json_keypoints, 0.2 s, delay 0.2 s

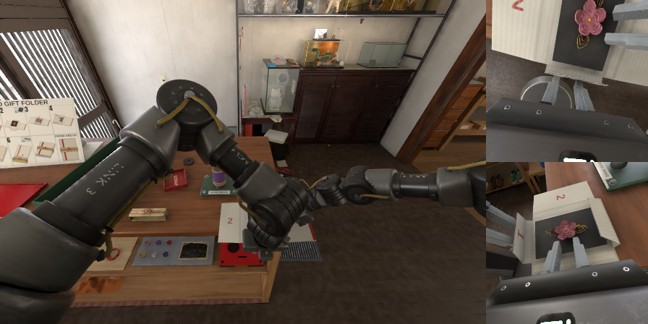R 524 -24 20, -14 76 -63, 98 18 1, 24. L 412 7 13, 25 5 -97, 19 -98 0, 29. Base. Camera 133 14 555, 78 13 -62, 17 -99 0
{"right": {"points": [540.1, -115.9, 96.2, 502.1, -28.4, 20.2, 545.1, -20.4, 20.4]}, "left": {"points": [382.4, 1.3, 129.1, 416.7, -16.7, 13.0, 407.2, 31.2, 13.0]}, "base": [0.0, 0.0, 0.000]}

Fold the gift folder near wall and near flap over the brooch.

{"right": {"points": [539.8, -115.6, 89.0, 501.7, -29.3, 11.6, 544.7, -21.5, 11.5]}, "left": {"points": [420.8, 9.1, 144.0, 431.6, -14.2, 24.2, 421.7, 33.7, 24.0]}, "base": [0.1, 0.0, 0.000]}
